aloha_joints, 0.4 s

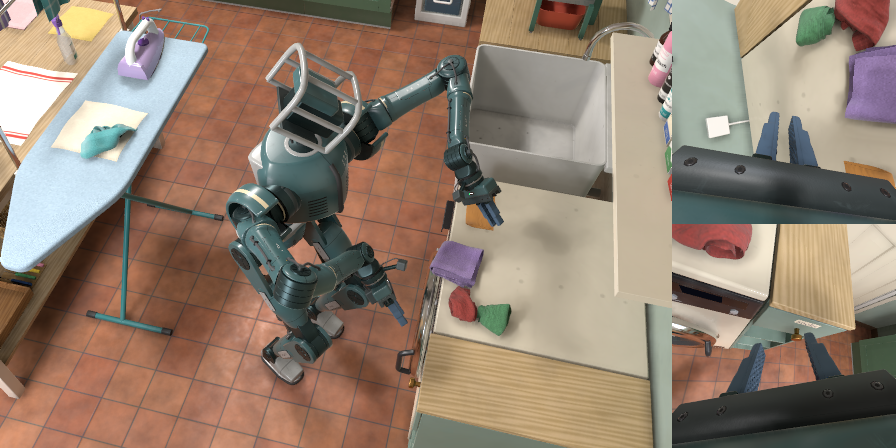R joints 114 28 -128 131 -138 72 66, 456 -112 904, 72 -2 -70, 54 -61 58, 50. L joints 130 57 -123 123 64 -57 -19, 524 224 1041, 74 -7 -66, -66 5 -75, 14. Torso joints 334. Base. Camera 872 -925 2458, -38 48 -79, 78 62 0
[2.276, 1.000, -2.141, 2.145, 1.111, -0.992, -0.336, 0.13, 1.996, 0.482, -2.234, 2.283, -2.402, 1.260, 1.147, 0.46, 0.334, 0.000, 0.000, 0.000]

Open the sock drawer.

[2.276, 0.999, -2.141, 2.145, 1.111, -0.993, -0.336, 0.13, 1.971, 0.671, -2.220, 2.164, -2.233, 1.025, 1.041, 0.46, 0.334, 0.000, 0.000, 0.000]
